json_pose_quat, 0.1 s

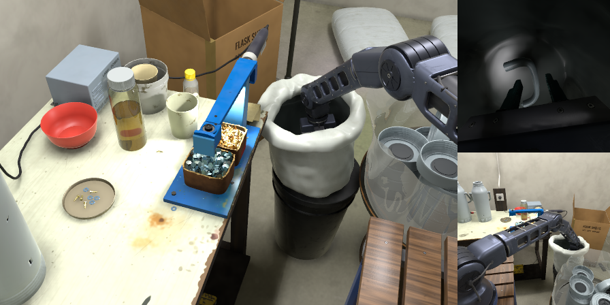R 864 435 472, 1 -18 -98, 33 -93 17, 48. Camera -316 375 1572, 67 22 -70, 32 -95 1
{"arm": {"position": [0.864, 0.435, 0.472], "rotation": [0.087, 0.982, 0.169, -0.011], "gripper": 0.048}}

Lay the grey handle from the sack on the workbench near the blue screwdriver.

{"arm": {"position": [0.863, 0.434, 0.471]}}
